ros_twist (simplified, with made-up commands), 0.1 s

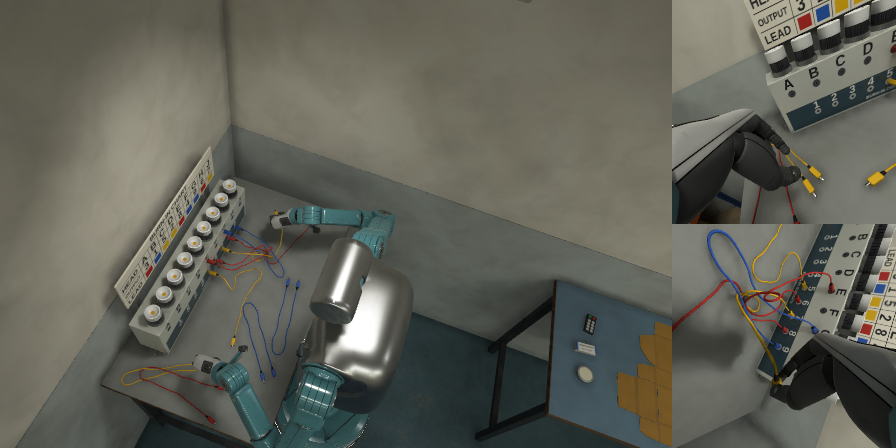R 425 -423 162, 43 -65 -62, 68 69 -25, 0, tips 15 36 124, 16 57 125, 7 45 63. L 416 186 136, 9 -31 -95, -99 -15 -5, 12, tips 15 -28 124, 15 -66 125, 6 -44 74. Base. Camera 76 561 1726, 6 -55 -83, -94 -31 14

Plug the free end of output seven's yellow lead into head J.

right_twist: {linear: {x: 0.139, y: 0.003, z: 0.008}, angular: {x: -0.10, y: 0.06, z: 1.06}}
right_gripper: {position: 0.000}
right_thumb: {thumb_x: 0.000, thumb_y: 0.000, thumb_z: 0.000}
right_index: {index_x: 0.000, index_y: 0.000, index_z: 0.000}
right_middle: {middle_x: 0.000, middle_y: 0.000, middle_z: 0.000}
left_twist: {linear: {x: 0.000, y: 0.000, z: 0.000}, angular: {x: 0.00, y: 0.00, z: 0.00}}
left_gripper: {position: 0.012}
left_thumb: {thumb_x: 0.000, thumb_y: 0.000, thumb_z: 0.000}
left_index: {index_x: 0.000, index_y: 0.000, index_z: 0.000}
left_middle: {middle_x: 0.000, middle_y: 0.000, middle_z: 0.000}
cmd_vel: {linear: {x: 0.000, y: 0.000}, angular: {z: 0.00}}
